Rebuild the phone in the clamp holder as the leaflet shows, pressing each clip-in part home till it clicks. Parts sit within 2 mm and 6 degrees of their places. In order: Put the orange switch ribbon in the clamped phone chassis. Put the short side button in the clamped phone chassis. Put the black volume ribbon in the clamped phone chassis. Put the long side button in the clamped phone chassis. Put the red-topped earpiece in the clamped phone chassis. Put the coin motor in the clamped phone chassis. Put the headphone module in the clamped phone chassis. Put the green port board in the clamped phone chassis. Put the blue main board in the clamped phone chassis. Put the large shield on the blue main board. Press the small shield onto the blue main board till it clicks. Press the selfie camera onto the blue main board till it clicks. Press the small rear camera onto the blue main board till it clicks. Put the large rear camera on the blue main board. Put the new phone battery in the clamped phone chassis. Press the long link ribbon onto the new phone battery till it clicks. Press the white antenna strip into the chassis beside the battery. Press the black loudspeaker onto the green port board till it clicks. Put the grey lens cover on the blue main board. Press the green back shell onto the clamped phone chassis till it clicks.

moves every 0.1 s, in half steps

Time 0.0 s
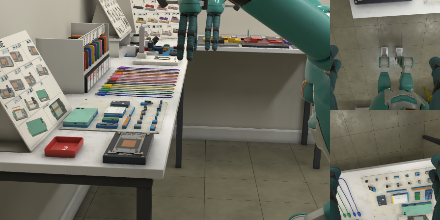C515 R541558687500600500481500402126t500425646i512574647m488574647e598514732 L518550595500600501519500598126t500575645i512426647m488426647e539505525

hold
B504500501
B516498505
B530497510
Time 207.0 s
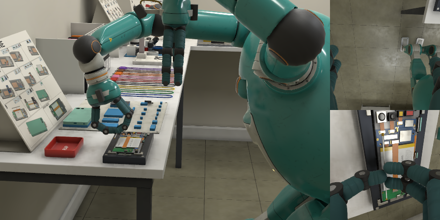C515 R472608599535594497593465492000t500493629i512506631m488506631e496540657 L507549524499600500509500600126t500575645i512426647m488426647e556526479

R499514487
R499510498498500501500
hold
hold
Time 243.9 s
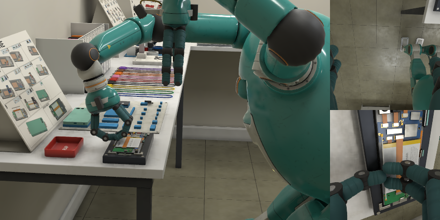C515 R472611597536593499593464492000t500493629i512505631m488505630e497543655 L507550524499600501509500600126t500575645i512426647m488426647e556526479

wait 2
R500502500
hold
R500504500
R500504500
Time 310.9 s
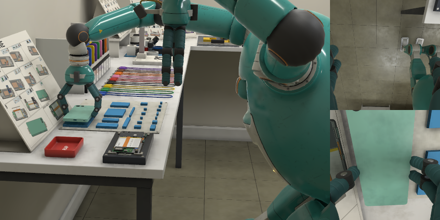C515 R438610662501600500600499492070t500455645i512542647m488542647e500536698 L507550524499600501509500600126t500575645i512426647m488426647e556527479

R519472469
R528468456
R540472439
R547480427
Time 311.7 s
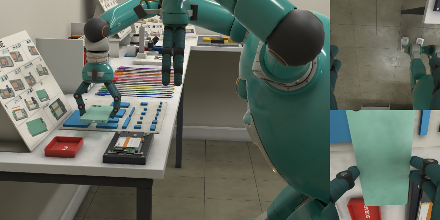C515 R455603635501600500600499493070t500455645i512542647m488542647e500528691 L507550524499600500509500600126t500575645i512426647m488426647e556527479

R553500420
R551498421e498482453
R551498421
R551500421
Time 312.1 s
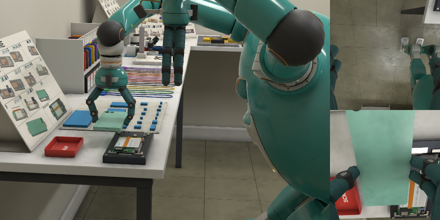C515 R468602615501600500600499493070t500455645i512542647m488542647e499525680 L507549524499600500509500600126t500575645i512426647m488426647e556527479

R550500419
R549500422
R542504434
R533510449
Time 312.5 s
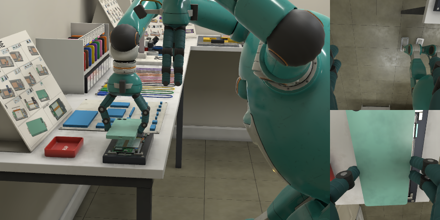C515 R477603599501600501600499493070t500455645i512542647m488542647e499524668 L507550524499600500509500600126t500575645i512426647m488426647e556527479

R521514466
R512516479
R507514490
R502510499
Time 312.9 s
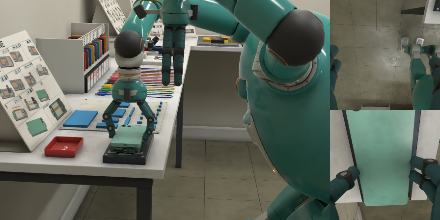C515 R480606595501600500600499493070t500455645i512542647m488542647e498526663 L507550524499600500509500600126t500575645i512426647m488426647e556527479

hold
hold
R500500500
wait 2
R500504500
R499508498502500499500
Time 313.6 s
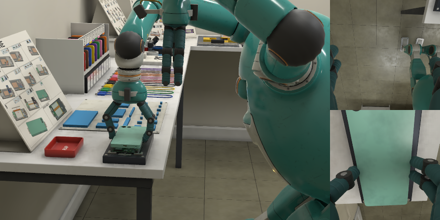C515 R480607596501600500600499493070t500455645i512542647m488542647e498526663 L507549524499600501509500600126t500575645i512426647m488426647e556527479

R499510498
R502510499
R503510501
R500510500
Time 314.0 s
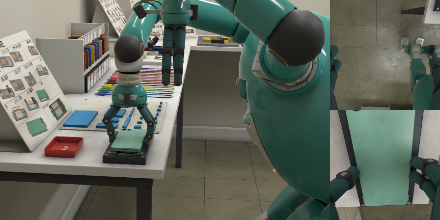C515 R480609595502600501600498492070t500455645i512542647m488542647e498528662 L507550524499600501509500600126t500575645i512426647m488426647e556527479

hold
hold
hold
Rt500505500i500496500m500496500
R500498500t500501500i500500501m500500501
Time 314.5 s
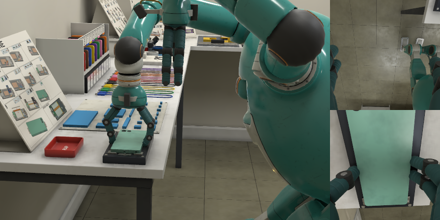C515 R480610595502600501600498492071t500454645i512543647m488543647e498528662 L507549524499600501509500600126t500575645i512426647m488426647e556527479

R500496500t500498500i500501500m500501500
R500496500t500497500i500502500m500502500
R500494500t500496500i500503500m500503500
R500492500i500503500m500503500
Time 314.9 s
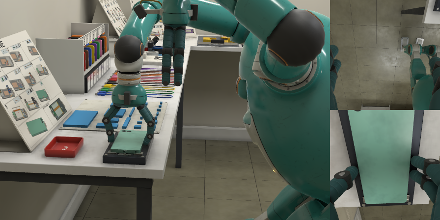C515 R480609595502600501600498492076t500451645i512545647m488545647e498528662 L507550524499600501509500600126t500575645i512426647m488426647e556527479

R500490500t500499500i500503500m500503500
R500488500
R500488500
R500492500
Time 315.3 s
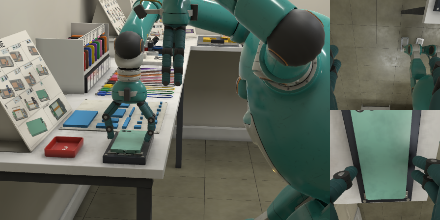C515 R480606595502600501600498493080t500450645i512547647m488547647e498526663 L507550524499600501509500600126t500575645i512426647m488426647e556527479

hold
hold
hold
R524500504
R548500508
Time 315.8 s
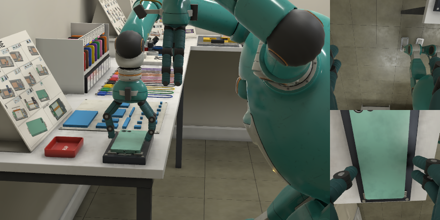C515 R480606595502600501600498492080t500450645i512547647m488547647e499525663 L507550524499600501509500600126t500575645i512426647m488426647e556527479

R556500511498500501500
R551504509
R531514505
R512524501
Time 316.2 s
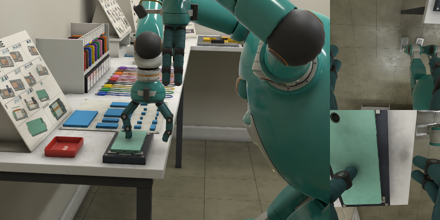C515 R492607597501600500600499493080t500450645i512547647m488547647e499523666 L507549524499600501509500600126t500575645i512426647m488426647e556527479

R503526501
R501530502
R501532502t500502501
R500532500
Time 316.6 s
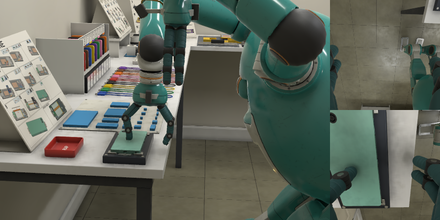C515 R492608597497600500600503492080t500450644i512547647m488547647e499523666 L508549524499600500509500600126t500575645i512426647m488426647e556527479

Re494520496
R501528502499498489500t500501502
R501516502
R500502500
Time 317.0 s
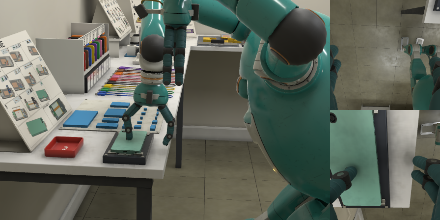C515 R492608597496600500600504492080t500450645i512547647m488547647e500521665 L508550524499600500509500600126t500575645i512426647m488426647e556526479

R498494501t500502502
R500490500
R500492500
R500496500t500500499
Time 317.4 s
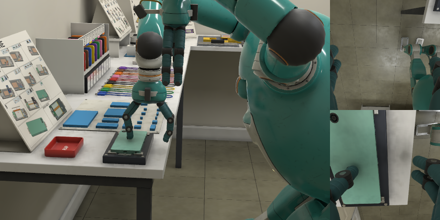C515 R492607597500600500600500492079t500452647i512547647m488547647e499522666 L507549524499600501509500600126t500575645i512426647m488426647e556526479

Rt500499499
hold
Rt500495499i500505499m500505499
R500494500t500490499i500511499m500511499
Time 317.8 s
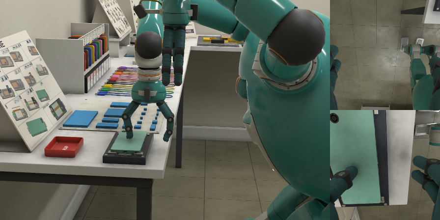C515 R492606597501600500600499493081t500450646i512548647m488548647e499522666 L507549524499600501509500600126t500575645i512426647m488426647e556526479

R501488502t500491500
R505482506i500506500m500506500
R511474515
R523450529
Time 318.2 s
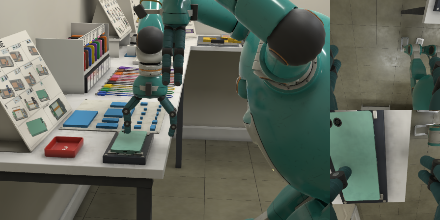C515 R493603599501600500600499493099t500441646i512558647m488558647e500519669 L507550524499600501509500600126t500575645i512426647m488426647e556526479

R533426542
R536414549
R535414547e533446555
R527436534e528460540
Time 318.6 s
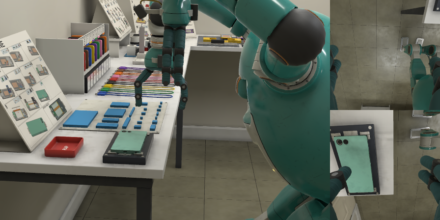C515 R501585609500600499600500493100t500441646i512558647m488558647e506508681 L507550524499600501509499600126t500575645i512426647m488426647e556526479

R516462521501500497500e517478523
R507482510e507492510
hold
hold
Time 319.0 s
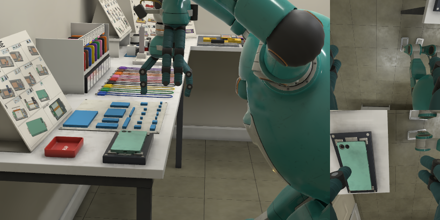C515 R503580612501600499600499493100t500441646i512558647m488558647e508505684 L507549524499600501509499600126t500575645i512426647m488426647e556527479

hold
hold
hold
hold
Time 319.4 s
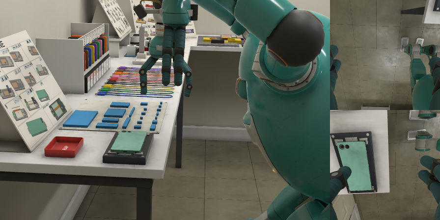C515 R503580612501600500600499493100t500441646i512558647m488558647e508505684 L507549524499600501509500600126t500575645i512426647m488426647e556527479

hold
hold
hold
hold
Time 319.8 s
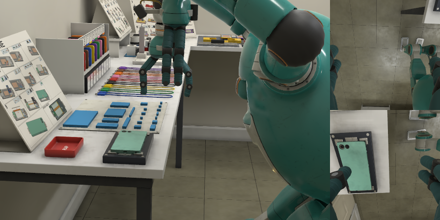C515 R503580612501600500600499493100t500441646i512558647m488558647e508505684 L507549524499600501509500600126t500575645i512426647m488426647e556527479

done
